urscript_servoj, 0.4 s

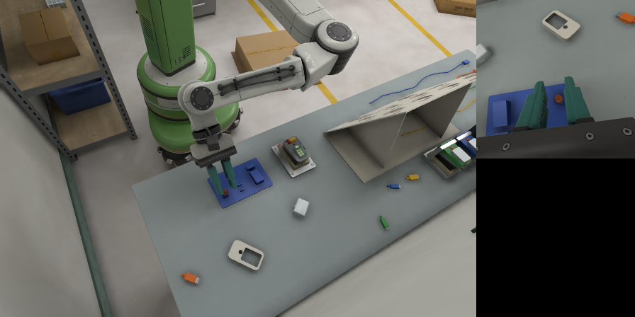R joints 4 84 95 109 -37 -93 83, 715 -405 863, 69 -20 -70, -28 -96 0, 26. Torso joints 326. Camera 926 -625 1499, -33 40 -85, 70 71 7
servoj([0.0676, 1.4681, 1.6559, 1.8945, -0.6498, -1.6192, 1.4565])
rq_move(184)
set_torso([0.326])

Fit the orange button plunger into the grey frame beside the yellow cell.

servoj([0.0695, 1.4403, 1.6853, 1.8809, -0.6150, -1.6001, 1.4457])
